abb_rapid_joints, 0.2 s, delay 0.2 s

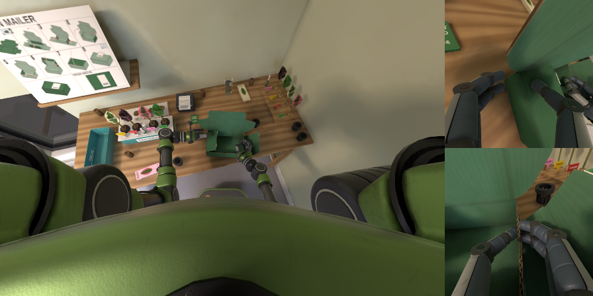R joints -10 -24 90 98 -28 -3, 460 -134 46, 91 -6 -41, -6 -100 0, 0, tips 0 -7 144, 12 7 146, -12 7 146. L joints 13 -2 81 78 -94 37, 508 107 86, 49 -61 -62, -41 -79 45, 44, tips 0 30 145, 12 -30 147, -12 -30 147. Torso joints 710. Base. Head 0 69. Camera 87 1 910, 36 0 -93, 0 -100 0
T_ROB_R: MoveAbsJ [-9.6,-24.4,89.6,97.7,-28.2,-2.9], vmax, fine, tool0;
T_ROB_R: g_MoveTo 0.0;
T_ROB_R: Set_thumb [0.0,-6.7,144.2];
T_ROB_R: Set_index [11.5,7.3,145.5];
T_ROB_R: Set_middle [-11.5,7.2,145.6];
T_ROB_L: MoveAbsJ [12.6,-1.6,80.6,78.0,-93.8,37.1], vmax, fine, tool0;
T_ROB_L: g_MoveTo 43.5;
T_ROB_L: Set_thumb [0.0,30.4,145.3];
T_ROB_L: Set_index [11.5,-30.4,146.9];
T_ROB_L: Set_middle [-11.5,-30.1,146.8];
Set_torso [710.4];
Set_base [0.0,0.0,0.0];
Set_head [-0.1,68.7];

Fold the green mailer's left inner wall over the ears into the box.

T_ROB_R: MoveAbsJ [-9.6,-24.1,88.4,99.9,-28.1,-5.8], vmax, fine, tool0;
T_ROB_R: g_MoveTo 0.2;
T_ROB_R: Set_thumb [0.0,15.0,131.6];
T_ROB_R: Set_index [11.5,-10.5,136.4];
T_ROB_R: Set_middle [-11.5,-12.1,135.3];
T_ROB_L: MoveAbsJ [6.7,-4.2,83.6,76.6,-85.6,38.8], vmax, fine, tool0;
T_ROB_L: g_MoveTo 46.4;
T_ROB_L: Set_thumb [0.0,33.8,145.6];
T_ROB_L: Set_index [11.5,-30.5,146.8];
T_ROB_L: Set_middle [-11.5,-30.2,146.7];
